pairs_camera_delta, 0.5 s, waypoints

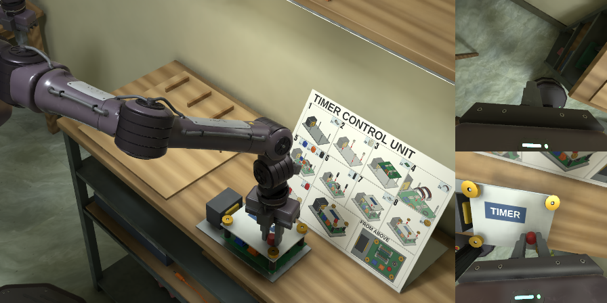R 99 192 1618, 3 75 66, 87 31 -39, 20. L -599 -310 2115, 1 75 66, 89 30 -34, 0. Base. Camera 1307, 0 -75 -66

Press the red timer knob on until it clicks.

R: position x=+0 y=+3 z=+4 rotation rx=+0.2 ry=-0.9 rz=+1.0 grip=-20 | L: position x=+5 y=+0 z=+0 rotation rx=+0.0 ry=-0.1 rz=+0.1 grip=+1 | base forward=+0 left=+0 turn_left=+0.0
